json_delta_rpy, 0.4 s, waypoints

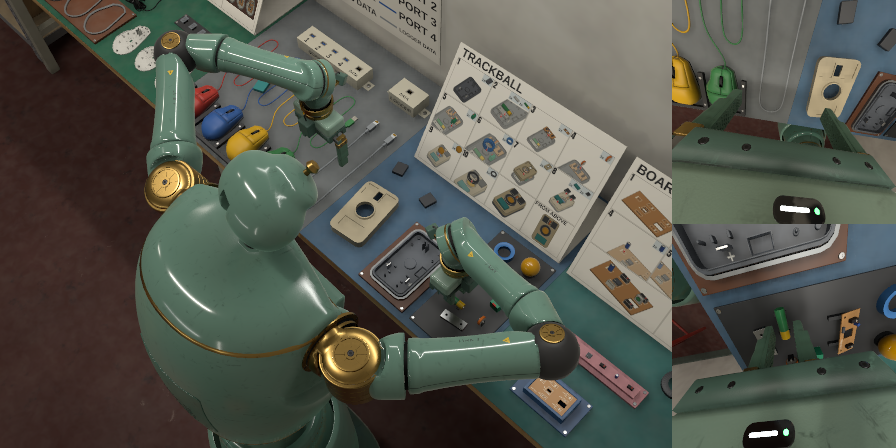R 416 -174 41, 0 0 -100, 100 3 0, 26. L 434 237 154, 0 -1 -100, 0 -100 1, 110. Base. Camera -178 -669 1551, 30 45 -84, 74 -67 -9

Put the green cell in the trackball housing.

{"right": {"position": {"x": -1.2, "y": 0.6, "z": -18.4}, "rotation": {"roll": 0.0, "pitch": -0.1, "yaw": -0.4}}, "left": {"position": {"x": 0.0, "y": 0.1, "z": 0.0}}}
